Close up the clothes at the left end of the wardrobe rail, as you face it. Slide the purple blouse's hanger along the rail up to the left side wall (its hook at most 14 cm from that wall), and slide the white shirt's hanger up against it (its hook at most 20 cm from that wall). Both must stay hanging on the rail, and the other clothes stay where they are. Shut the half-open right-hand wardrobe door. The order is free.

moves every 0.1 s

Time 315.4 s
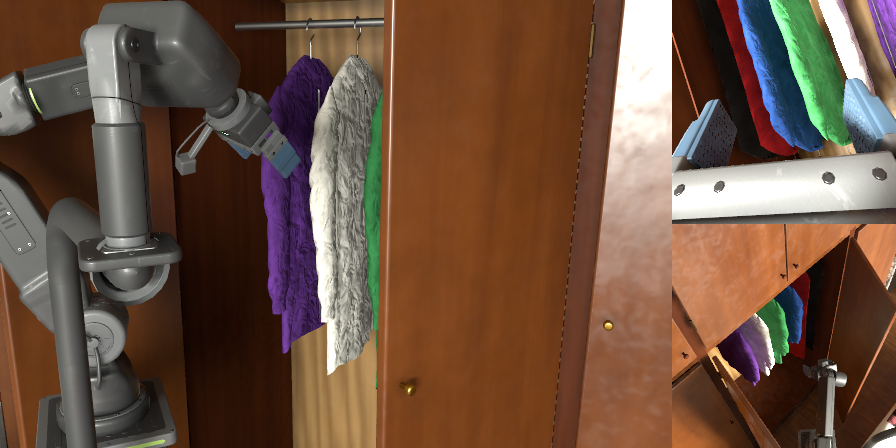C513 R476531493544567560432481571094

hold
hold
R500499501499498499500
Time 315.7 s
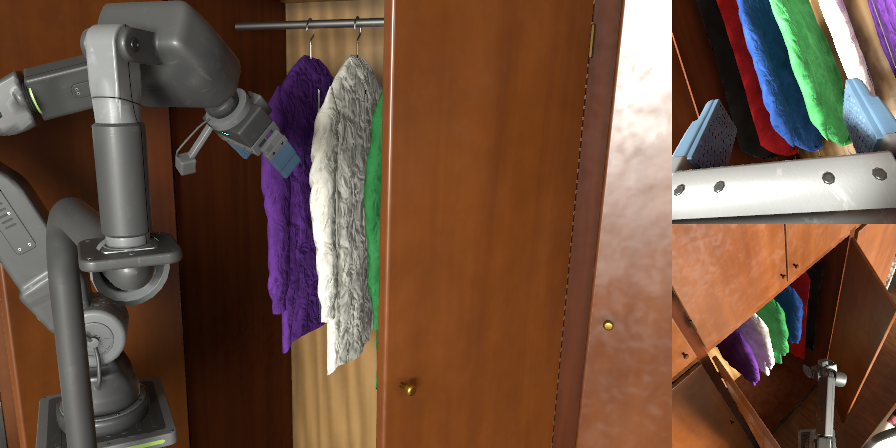C513 R476531493544567560432481571094

R501498503497495497500
R501497505495492495500
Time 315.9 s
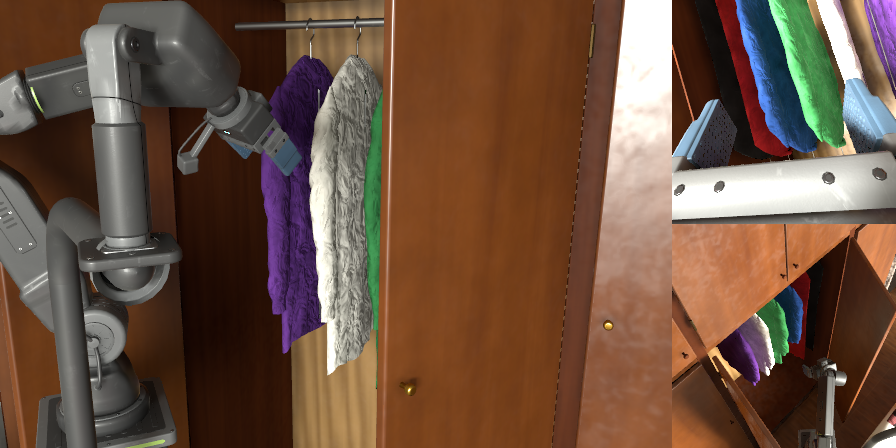C513 R476530494543568560428485568094

R502496507493490492500
R503495509492487490500
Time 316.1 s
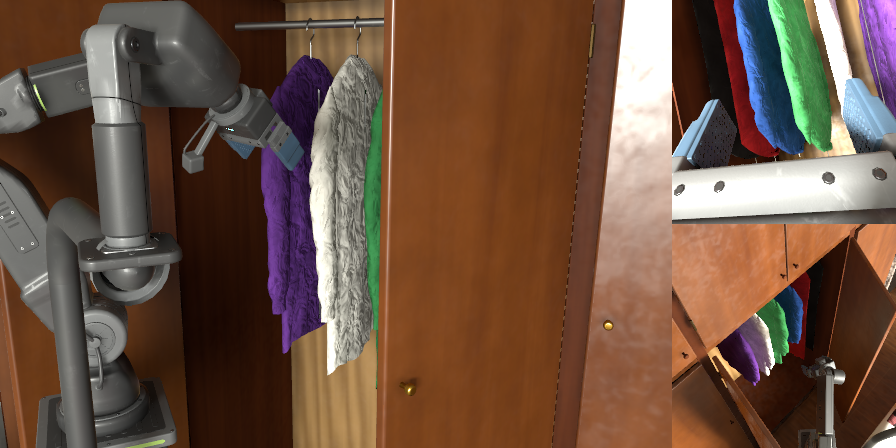C513 R476529496542568560422494562094

R503494511491483489500
R502492512489480487500
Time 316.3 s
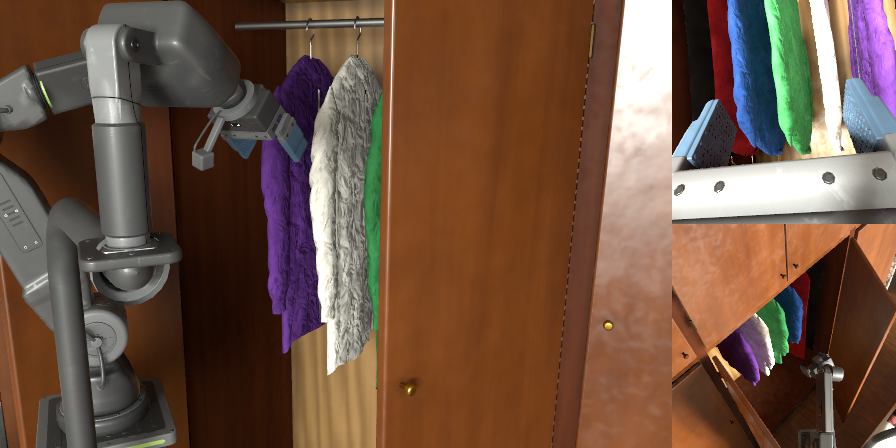C513 R477528498540569560414505551094

R503491515488478484500
R503491517487475482500
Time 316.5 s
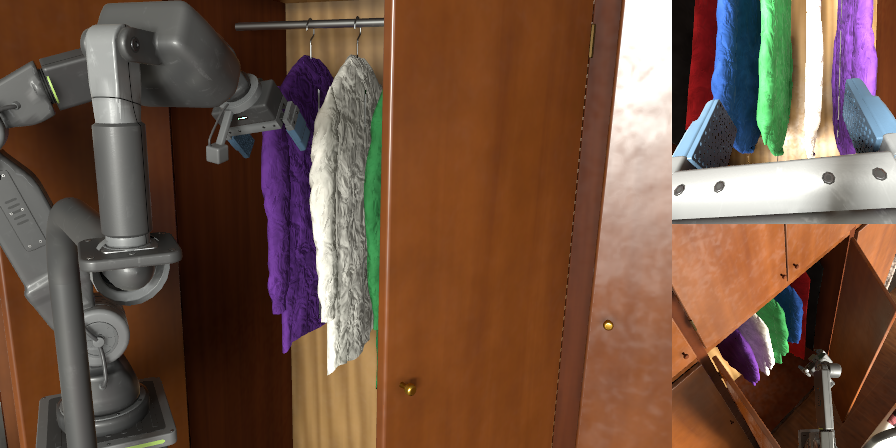C513 R478526501538570560408521534094

R503491519486473481500
R502489521485471480500
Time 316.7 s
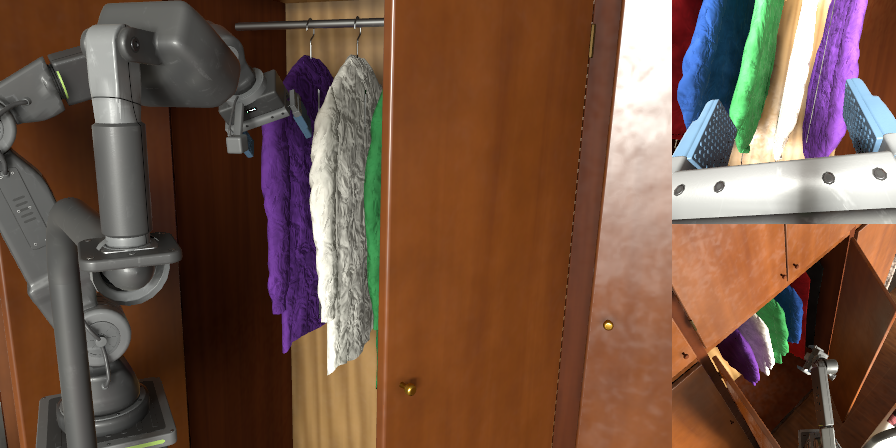C513 R478524504537571560407533518094

R501489523485470479500
R500489525485468477500
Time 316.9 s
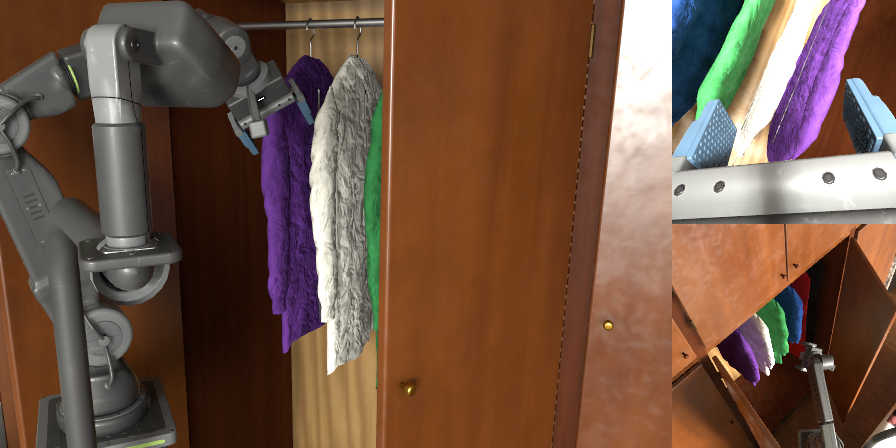C513 R478521511534573560415551486094

R499489526485466476500
R499489527485465475500
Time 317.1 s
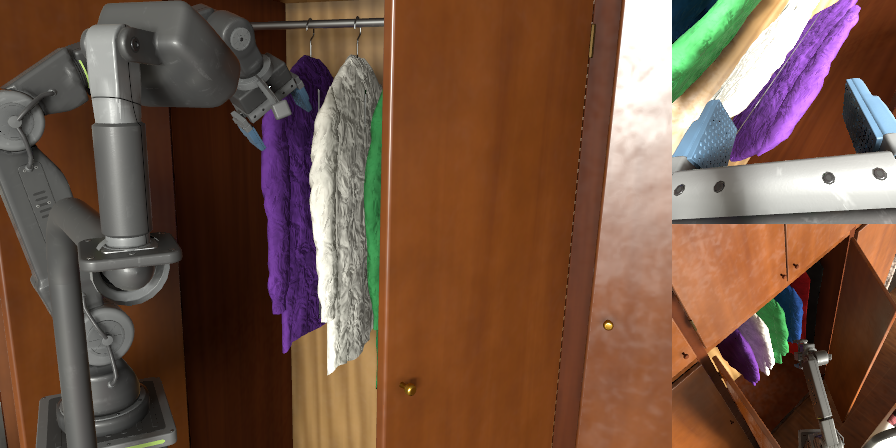C513 R478519516531574560432562460094

R498489528485465475500
R496489529486465475500
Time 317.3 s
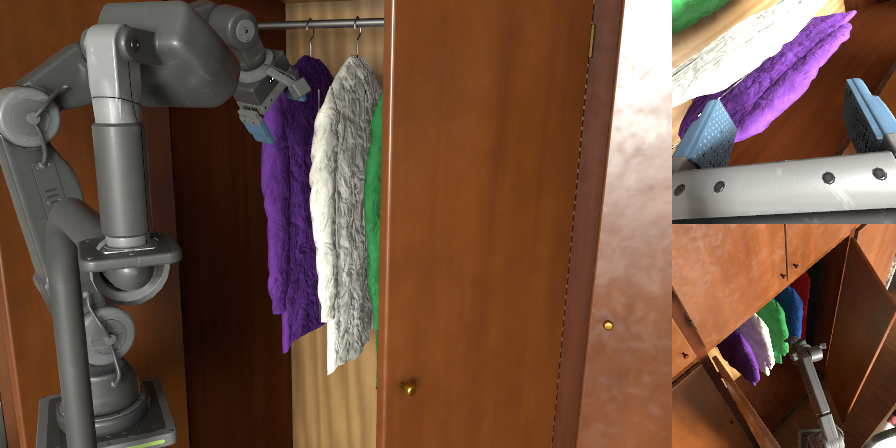C513 R478517521530574560451566443094

R494489530486465475500
R493489530487465475500
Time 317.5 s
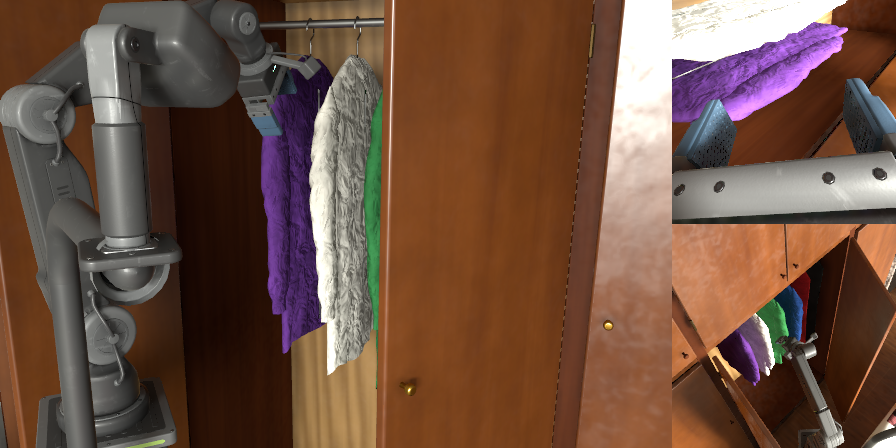C513 R476514529528575559488564424094

R492490530488466475500
R490491529489467476500
